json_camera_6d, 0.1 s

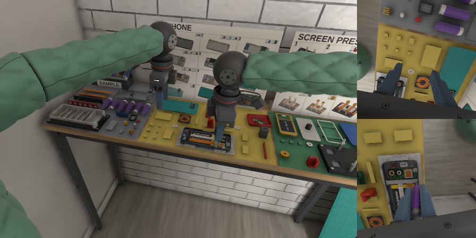R 120 46 628, -3 79 62, -5 61 -79, 13. L -54 -60 708, -3 79 62, 21 -60 77, 51. Camera 488, 3 -79 -62
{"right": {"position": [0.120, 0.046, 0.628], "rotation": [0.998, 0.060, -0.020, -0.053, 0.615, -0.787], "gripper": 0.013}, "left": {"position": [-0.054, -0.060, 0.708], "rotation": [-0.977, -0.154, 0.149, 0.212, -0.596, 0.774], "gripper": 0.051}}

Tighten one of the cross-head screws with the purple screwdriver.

{"right": {"position": [0.120, 0.048, 0.629], "rotation": [0.972, 0.167, -0.163, -0.231, 0.595, -0.770], "gripper": 0.000}, "left": {"position": [-0.054, -0.060, 0.709], "rotation": [-0.977, -0.154, 0.149, 0.212, -0.596, 0.774], "gripper": 0.051}}
